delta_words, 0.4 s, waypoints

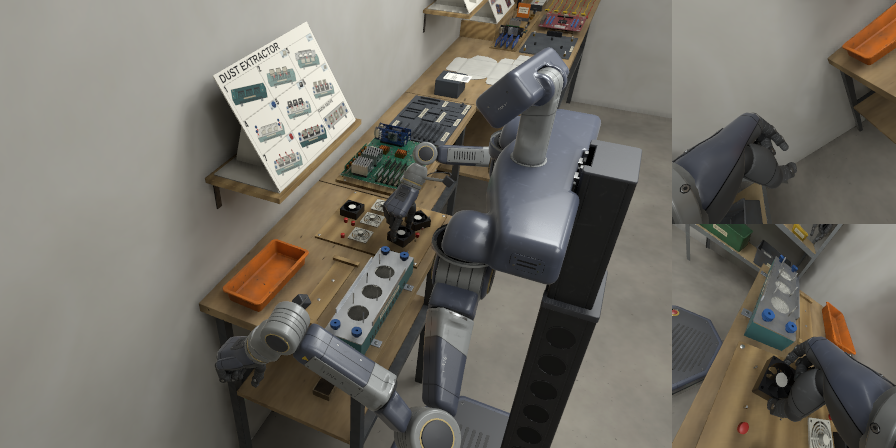R 181 1013 1327, 0 100 -1, -66 -1 -75, 36, tips 15 12 124, 15 81 126, 6 44 66, -10 40 59, -21 40 53. L -184 910 724, 0 100 -1, 89 -1 -45, 11, tips 15 -29 125, 15 -65 126, 7 -44 74, -10 -40 66, -21 -39 60. Base. Camera 1064, -1 59 80, 100 1 0

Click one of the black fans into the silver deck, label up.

R left 23 up 60 near 55 ccw 3 close 15t501523496i502477496m500501496r500502498l500501498 L right 0 close 1t501500500i500500500m500500500r500500500l501500500 B500500500
